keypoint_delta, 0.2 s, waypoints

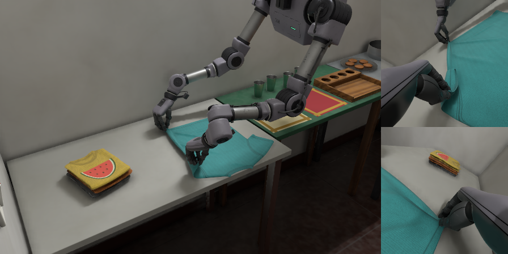R -136 875 1428, 7 99 -14, -80 -2 -60, 0, tips 13 39 125, 21 51 126, 5 52 126, -11 47 122, -28 49 110. L 18 847 1133, -5 100 3, 71 5 -70, 0, tips 14 -39 125, 21 -51 126, 5 -50 125, -11 -47 122, -28 -48 109. Base. Camera 1703, -1 52 85, 100 2 0

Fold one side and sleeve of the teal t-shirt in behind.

R501493501498500498498500498t504523491i499486494m500493496r499500500l500501500 L500483500501500494495500500t507457476i498525488m500511493r500500500l500500500
